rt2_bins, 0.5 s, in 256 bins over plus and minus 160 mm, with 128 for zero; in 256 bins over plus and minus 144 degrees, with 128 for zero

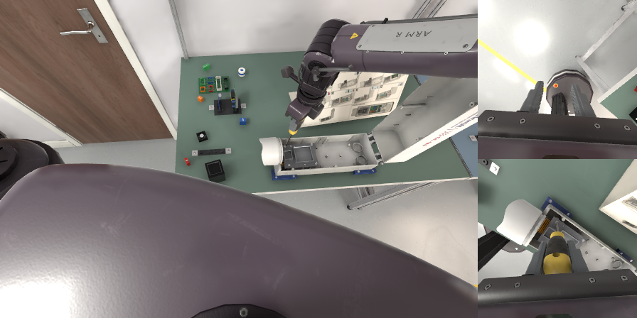R 517 -23 1051, 0 0 -100, 90 -43 0, 31. L 108 539 1055, -1 0 -100, 87 -50 0, 44. Base. Head 20 66. Camera 110 24 1600, 38 14 -91, 34 -94 0

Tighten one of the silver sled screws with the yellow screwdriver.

0 129 128 122 128 128 149 255 128 128 128 128 128 128 154 128 128 128 128 128
